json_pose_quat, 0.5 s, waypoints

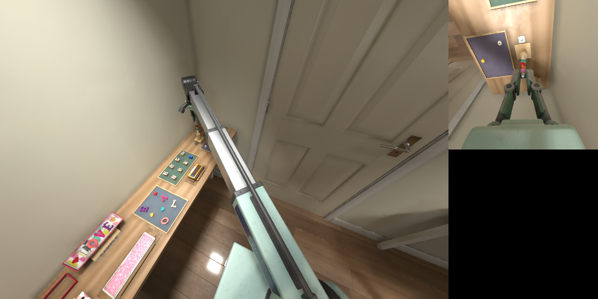R 651 688 1000, 0 0 -100, 10 99 0, 11. Camera 27 203 1569, 61 28 -74, 42 -91 0
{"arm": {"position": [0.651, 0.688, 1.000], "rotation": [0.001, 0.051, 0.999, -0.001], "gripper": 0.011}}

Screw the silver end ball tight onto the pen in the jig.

{"arm": {"position": [0.651, 0.688, 0.999], "rotation": [0.000, 0.606, 0.795, -0.001], "gripper": 0.008}}
